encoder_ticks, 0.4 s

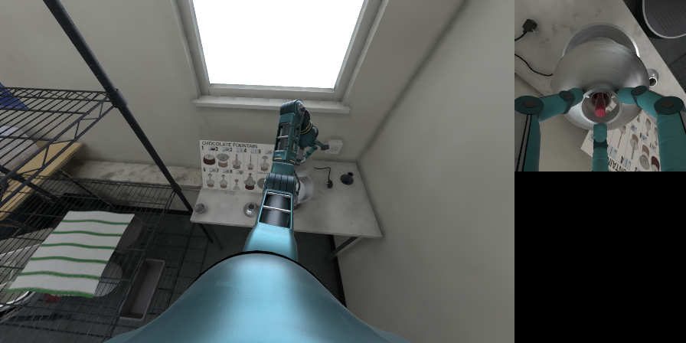R joints 12 56 64 -36 -99 -127, 629 -186 351, 0 0 -100, -22 98 0, 48, tips 0 -32 152, 28 16 152, -28 16 152. Torso joints 750. Base. Head 0 51. Camera 106 0 899, 63 0 -78, 0 -100 0
2187,2681,2781,1634,927,600,48,0,-32,152,28,16,152,-28,16,152,750,0,0,2048,2047,2630

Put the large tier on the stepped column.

2188,2641,2735,1639,996,650,33,0,-16,146,8,5,144,-8,2,143,750,0,0,2048,2047,2630
